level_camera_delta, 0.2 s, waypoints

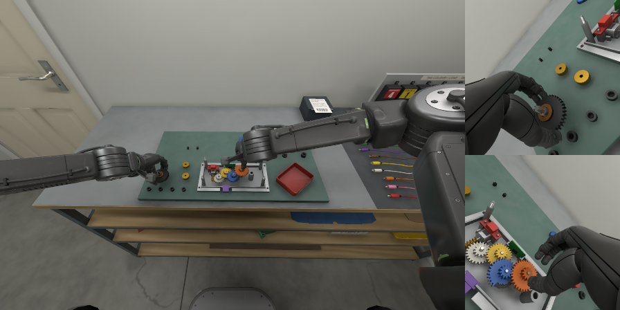R 31 455 366, 0 100 0, -16 0 99, 25, tips 12 21 104, 20 58 105, 6 59 105, -8 34 56, -18 33 50. L -246 496 344, 0 100 0, -18 0 -98, 51, tips 12 -8 104, 20 -71 105, 6 -72 105, -9 -36 47, -18 -35 43. Base. Head 0 49. Camera 557, 0 75 66, 100 0 0

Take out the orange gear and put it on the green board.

R500526500499499499499t500500500i500500500m500500500r500500500l500500499 L499500500501501501485t501490500i499506500m500504500r501501501l500500500 B500500500 E495500
